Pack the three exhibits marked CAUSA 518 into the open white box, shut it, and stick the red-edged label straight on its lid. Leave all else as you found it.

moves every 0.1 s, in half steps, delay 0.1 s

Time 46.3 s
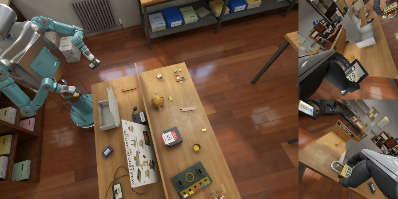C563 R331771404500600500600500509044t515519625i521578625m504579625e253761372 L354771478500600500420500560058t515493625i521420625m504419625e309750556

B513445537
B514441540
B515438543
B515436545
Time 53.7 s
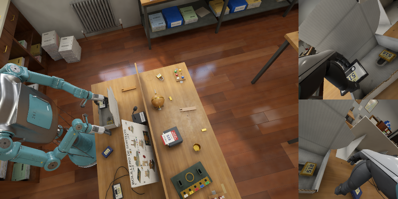C563 R388796334500600505598501478086t515496624i521597626m504597625e320764280 L379798395500600500402500479058t516493625i521420625m505419625e292760426

R504520426496534502500e486500476 L512572479
R504522426496534502500e488500477 L503576492
R503524428496534500500e488502483 L500566500
R503524432496532500500e487502487 L500550502
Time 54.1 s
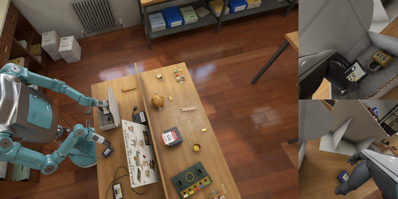C563 R389800317500600503588501453086t515496624i521597626m504597625e317764275 L383812388500600500403500477058t516493625i521420625m505419625e295760419

R502520444496526502500 L500534502
R502514460498520502500 L500526500
R500508476498512500500 L500518500
hold
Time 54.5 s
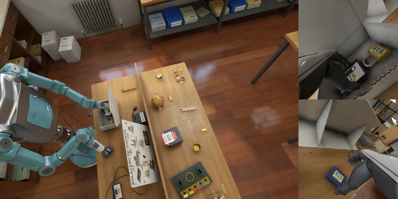C563 R390804305500600500577500437086t515496624i521597626m504597625e315764273 L382821389500600500403500477058t516493625i521420625m505419625e295761418

hold
hold
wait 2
R502500502
hold
